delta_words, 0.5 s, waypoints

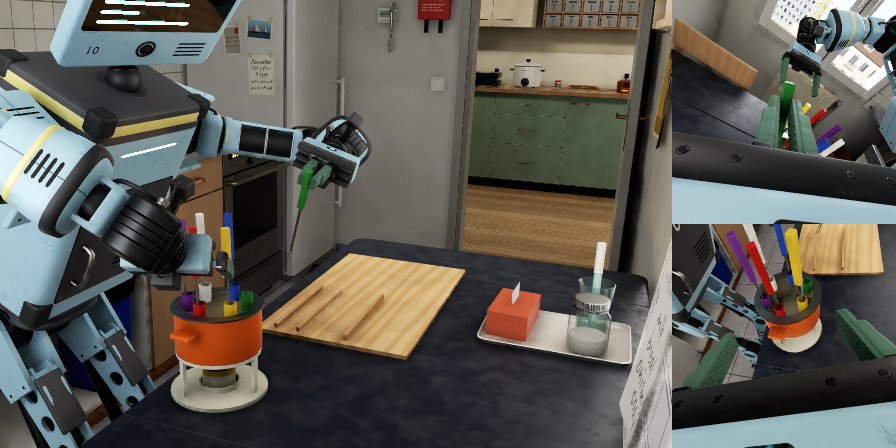R -207 338 955, 6 52 86, 100 0 -7, 110. L -42 251 1186, -31 15 -94, -92 -32 25, 11. Base. Camera 1369, 1 27 96, 100 -2 0

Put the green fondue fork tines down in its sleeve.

R near 1 tipnear 1 L left 80 up 26 near 36 tipnear 27 cw 21 tipright 6 close 5 B500500500
